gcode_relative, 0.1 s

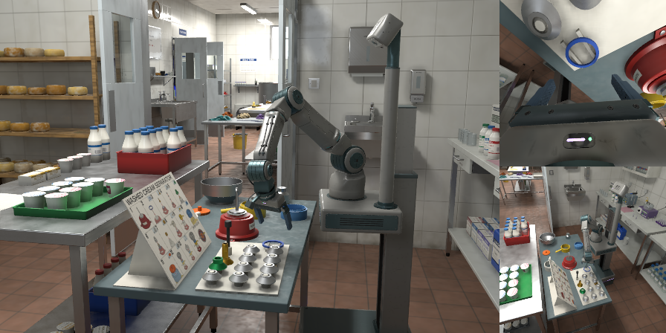R 336 360 99, -21 -37 -91, 86 -50 0, 110. Base. Camera 230 2030 609, 11 -98 -18, -99 -12 0

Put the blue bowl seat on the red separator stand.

G91 G1 X0.4 Y-0.6 Z-2.1
